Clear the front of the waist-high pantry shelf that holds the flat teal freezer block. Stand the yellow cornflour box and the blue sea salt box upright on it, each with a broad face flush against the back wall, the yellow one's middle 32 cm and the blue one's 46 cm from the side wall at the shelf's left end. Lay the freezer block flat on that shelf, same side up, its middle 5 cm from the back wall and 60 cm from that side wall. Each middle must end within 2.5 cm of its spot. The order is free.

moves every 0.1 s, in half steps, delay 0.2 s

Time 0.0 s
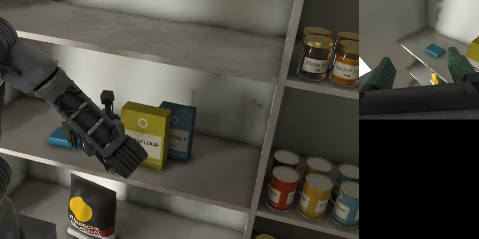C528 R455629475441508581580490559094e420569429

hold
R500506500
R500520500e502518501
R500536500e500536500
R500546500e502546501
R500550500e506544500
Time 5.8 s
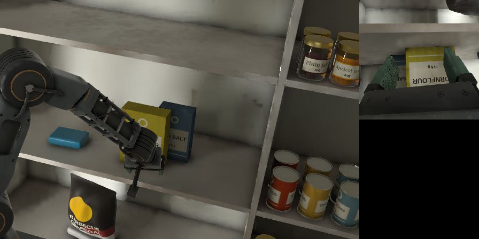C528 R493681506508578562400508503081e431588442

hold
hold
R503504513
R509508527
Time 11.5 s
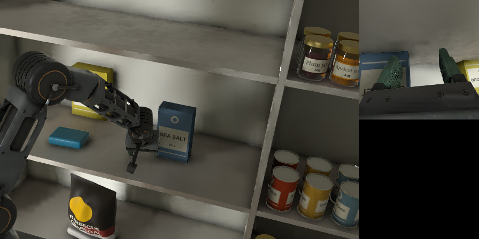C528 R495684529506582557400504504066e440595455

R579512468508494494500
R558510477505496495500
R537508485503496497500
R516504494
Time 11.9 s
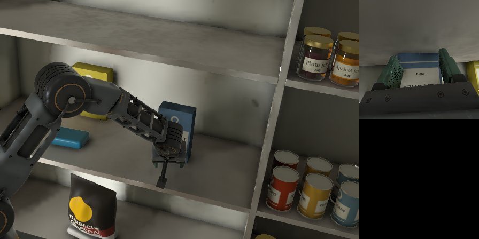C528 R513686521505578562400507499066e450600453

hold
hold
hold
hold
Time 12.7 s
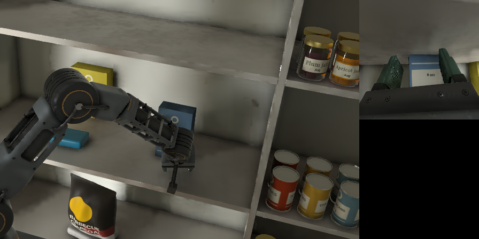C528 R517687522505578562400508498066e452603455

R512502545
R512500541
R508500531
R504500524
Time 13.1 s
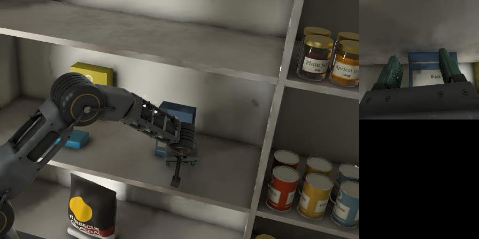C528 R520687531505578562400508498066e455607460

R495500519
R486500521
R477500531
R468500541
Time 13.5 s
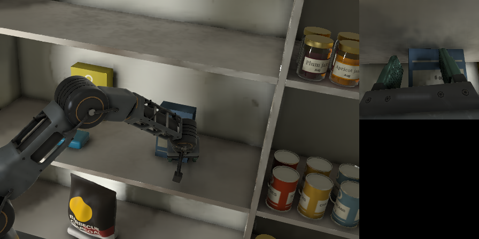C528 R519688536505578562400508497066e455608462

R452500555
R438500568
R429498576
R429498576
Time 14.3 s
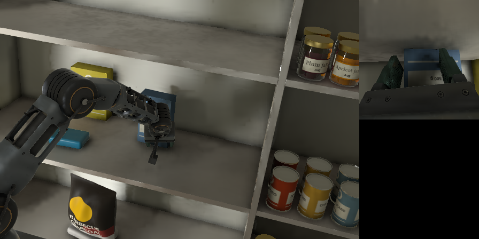C528 R498688560506578562400508498066e445609473

R430500574
R432500573
R438500568
R444498561
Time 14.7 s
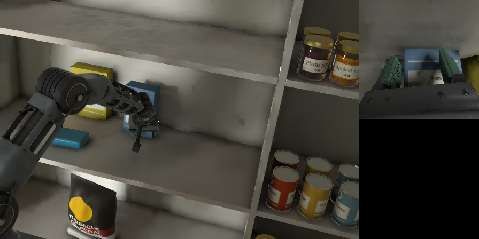C528 R485688575506578562400508499066e439612480

R461498549
R479500538
R496498528
R502500523
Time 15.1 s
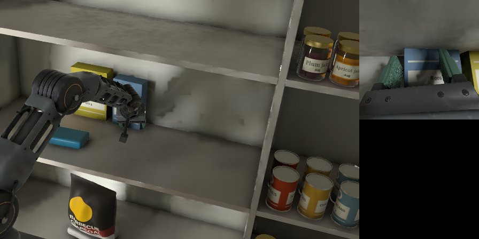C528 R475688586506578562400508499066e436616485

R502498517
R501500513
hold
hold
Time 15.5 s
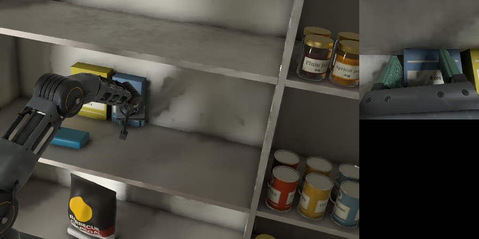C528 R475687588505579562400508497066e437618487

R499498489
R495494467502498499527
R480486445500486500500
R465480438496472501500
R456480448496464501500
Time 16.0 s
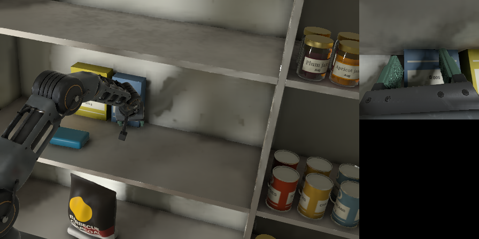C528 R474687584504578562400509495066e436612482

R453486460496460501500
R453488466495460503500
R451486468497460503500
R451484468498460501500
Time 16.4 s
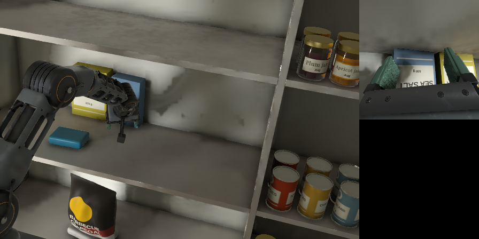C528 R465683574487580559405508469092e434605477

R451484466498460501500
R452484464498458501500
R452486462498460501500
R452488464499460502500
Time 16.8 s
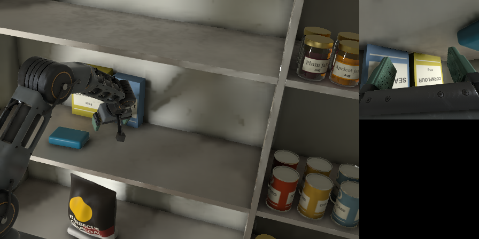C528 R454680567470581551418506443093e432602473

R450492463499460504500
R449498467497460503500
R448502469498460501500
R449506475499460502500
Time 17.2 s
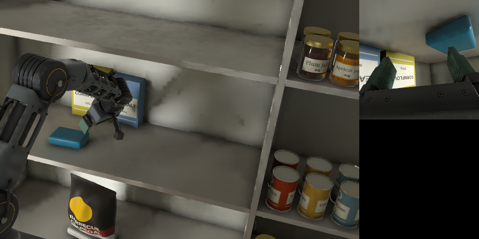C528 R444677559455581539438504421093e430600471

R451506482499460502500
R455506492496462501500
R461502498494466498500
R470500502497474497500
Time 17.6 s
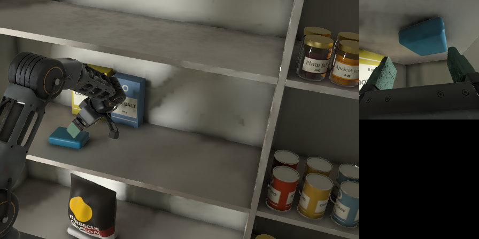C528 R433679554445580523464503407093e428601474

R482498503497484497500
R491498502498492499500
hold
hold
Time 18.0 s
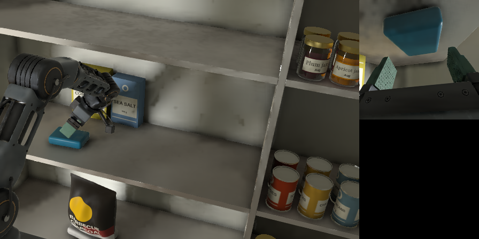C528 R427679554444582511480500402093e427603476

hold
R491514504
R482528505
R480536505
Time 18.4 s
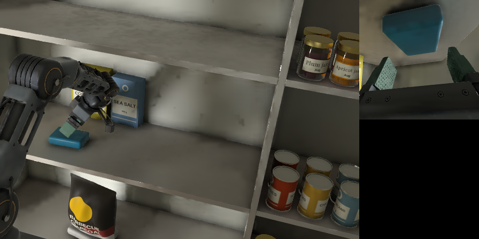C528 R427679554444582511481500402093e427603477

R483536502
R489532501
R493526502500502500483
R498518501
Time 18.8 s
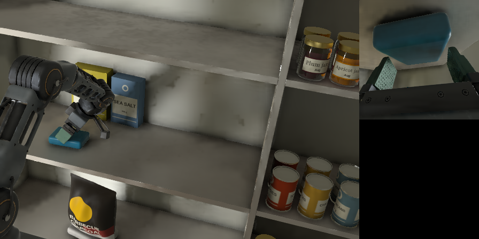C528 R423687555444582511481500402093e426605479

R498512499
hold
hold
hold
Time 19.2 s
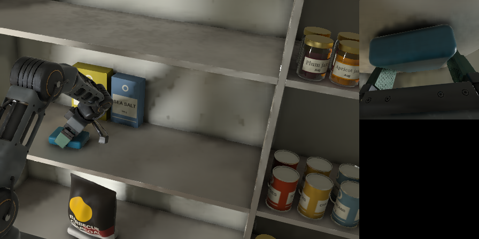C528 R423690555444582511480500402086e426606480

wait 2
R500496500500500500496
R500486500
R500476500
R500472500
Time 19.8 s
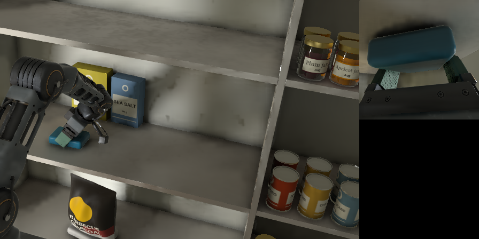C528 R422690555444582511480500402079e426605480

R500476500
R500484500
hold
hold
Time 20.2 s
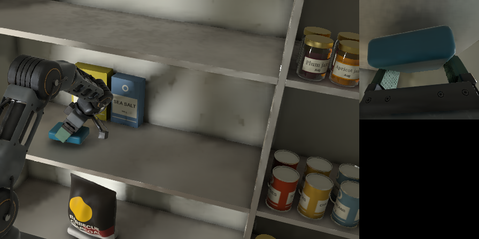C528 R422684555444582511480500402079e425604478

hold
R514500502500506500500
R532500505500514500500
R552498508500526500500
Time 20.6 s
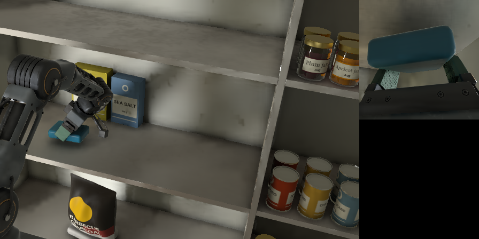C528 R423684555444582512478500402079e426604478

R565498512500534500500
R573498514500538500500
R575500513500538500500
R575500513500538500500
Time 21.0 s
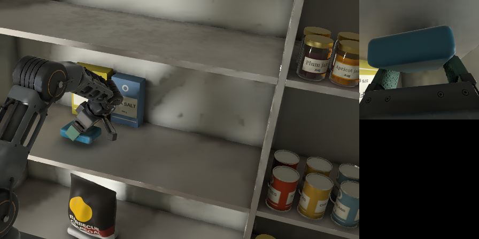C528 R436684558448582525457500410079e430604477

R575498513500538500500
R575498513500540500500
R575498513501540498500
R575500513501538498500
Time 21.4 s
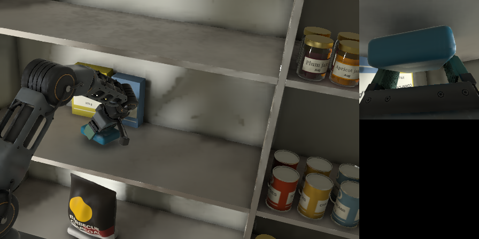C528 R452684561457582538433500426079e435605476

R577500513500538500500
R576498511500538500500
R576498511500538500500
R576498511500538500500
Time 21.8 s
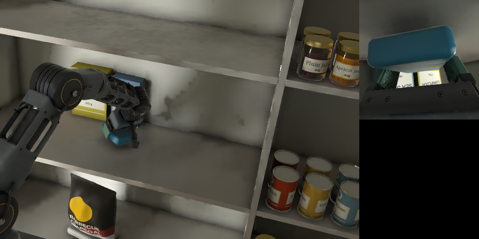C528 R469684563470582549415500448079e440607475

R573500512500538500500
R571498513501538498500
R566498516501538498500
R559500520500538500500
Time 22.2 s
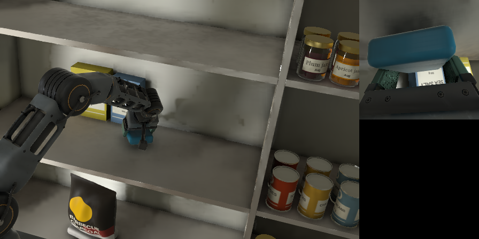C528 R485684566485582556404500474079e444611476

R551502525500538500500
R543500531500540500500
R537500533500538500500
R528502535500534500500
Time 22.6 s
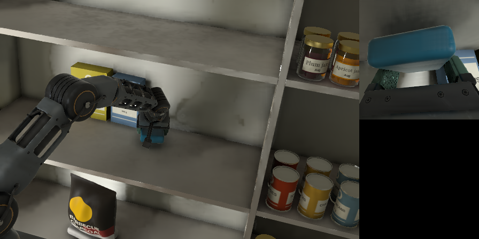C528 R496685571501582558400500502079e447616479

R520504534500530500500
R512510530500522500500
R508516525500512500500
R505520520500506500500
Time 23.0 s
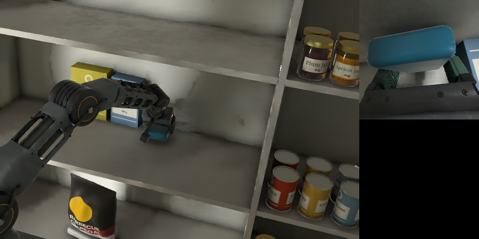C528 R501686579513582556403500524079e447622484

R503518513500502500514
R502510507
hold
hold
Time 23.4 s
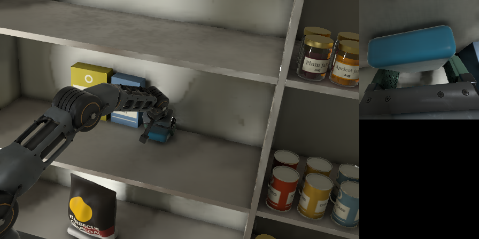C528 R502689582515582556403500526085e448627486

hold
hold
R496486491
R493470479
R489452458
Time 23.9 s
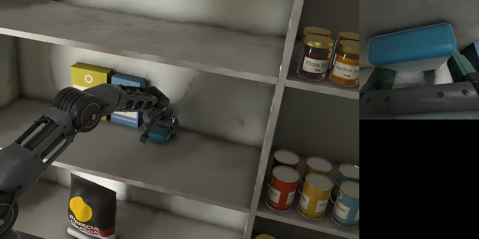C528 R502689582515582556403500526093e447626486

R483444435
R477450419
R475464412
R478474415498500499500
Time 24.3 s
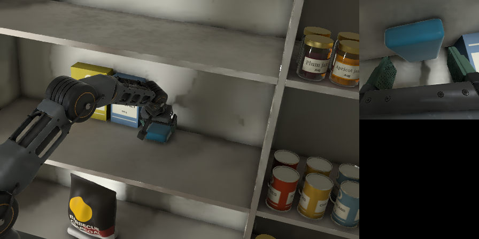C528 R499679571515582556403500526093e443610476

R481480426
R483486448
R490492468
R495498486
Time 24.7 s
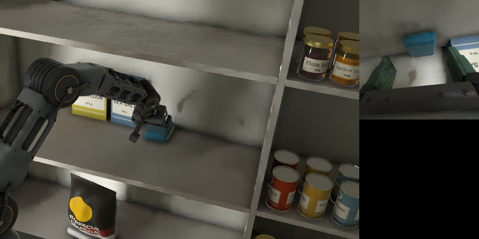C528 R494674554515582556403500526093e437599465

hold
hold
hold
R484506512500500500497
R464514525
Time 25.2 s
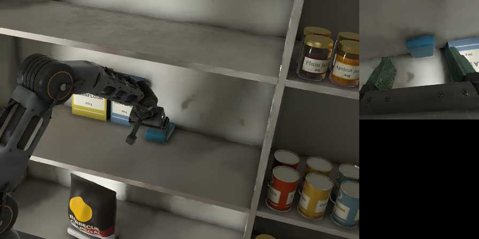C528 R494673552515582555403500526093e437598464

R438526543
R421532555
R414536563500500500497
R419536567
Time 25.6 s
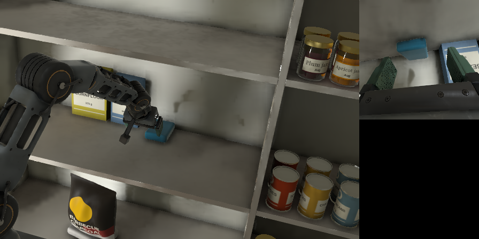C528 R484677558515582555403500526090e433599468

R435532569500500500497
R454528568
R474524565500500500497
R489520563
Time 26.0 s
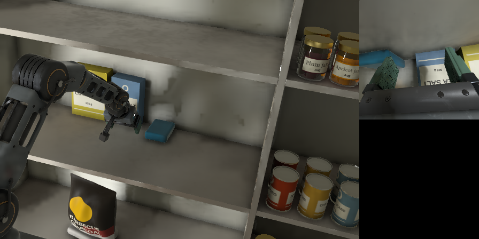C528 R468684573515582555404501526084e429605478

R499512549502500501497
R502504536
R503500526500500500497
R504500522
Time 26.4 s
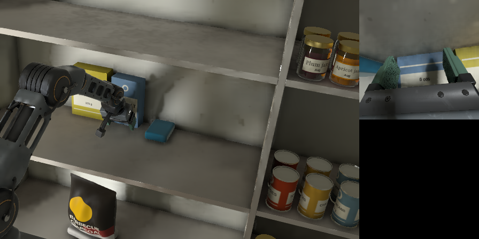C528 R466688585515582555404500527078e430612485

R504500516502500501497
hold
R503498505502500501497
hold
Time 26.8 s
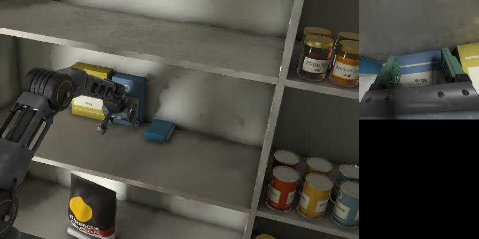C528 R466688588515582555404500527072e430615487

R503500505501500498497
hold
hold
R498496491
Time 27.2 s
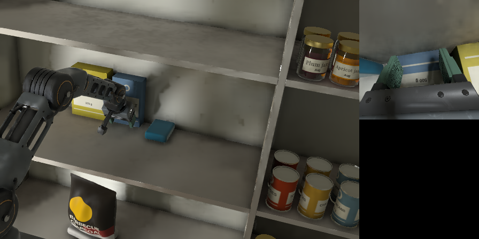C528 R467688588515582555404500526066e430614487

R493490473502500501527
R485486442
R481478420
R477476411
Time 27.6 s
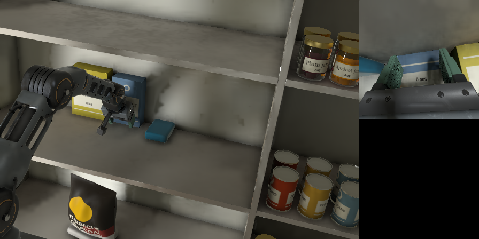C528 R465687584515582556404500526066e429609482

R475476410
R477478417
R482482429
R487488451
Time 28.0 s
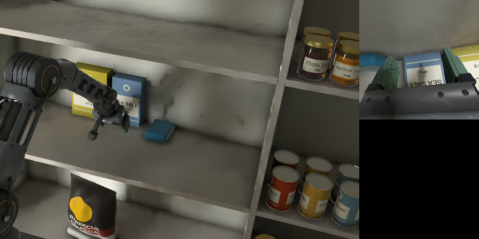C528 R460682565515581556404500526088e424596468

R492492471
R495496486
hold
hold
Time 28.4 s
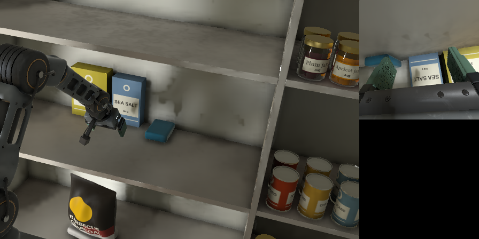C528 R458679556515582556404500526093e422592462

hold
hold
hold
hold
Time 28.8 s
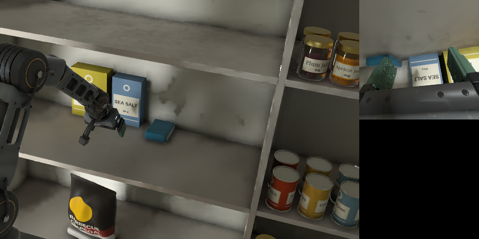C528 R458679556515582556404500526093e422592462

hold
hold
hold
hold
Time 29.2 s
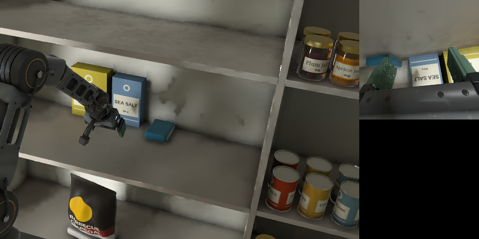C528 R458679556515582556404500526093e422592462

done
